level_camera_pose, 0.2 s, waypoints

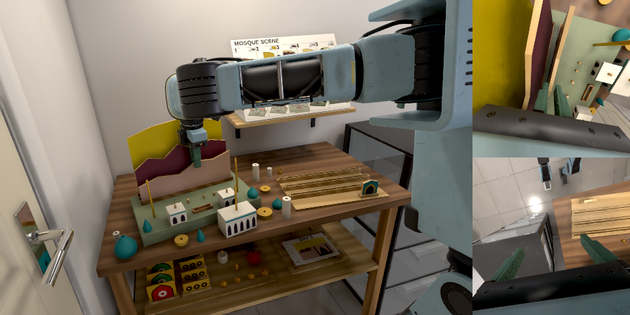R 544 234 865, 0 100 0, -96 0 -28, 110. L -146 377 810, -3 100 5, 45 6 -89, 12. Base. Camera 513, -2 41 91, 100 5 0
R636558466500600500404500472110 L464594453497600505545506411012 B500500500

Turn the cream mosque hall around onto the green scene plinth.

L464589453497600505545506411012
